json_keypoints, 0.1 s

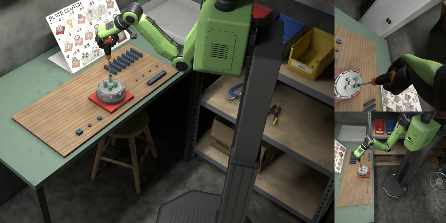R 531 -223 1162, 14 -38 -91, 95 33 1, 21, tips 20 29 123, 25 70 126, 6 61 125, -10 44 55. Base. Camera -8 1325 2317, 12 -72 -69, -98 -20 4
{"arm": {"points": [514.1, -177.6, 1271.9, 511.2, -230.2, 1162.1, 550.2, -216.7, 1162.4], "thumb": [19.6, 29.1, 123.2], "index": [24.9, 69.5, 125.8], "middle": [6.3, 61.1, 124.9], "ring": [-9.8, 43.6, 55.4]}, "base": [0.0, 0.0, 0.000]}

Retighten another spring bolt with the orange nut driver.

{"arm": {"points": [514.1, -177.7, 1271.4, 518.6, -228.6, 1162.1, 543.3, -220.0, 1162.2], "thumb": [15.7, 57.7, 111.7], "index": [20.7, 44.6, 116.3], "middle": [6.0, 51.2, 119.8], "ring": [-9.8, 42.9, 55.7]}}
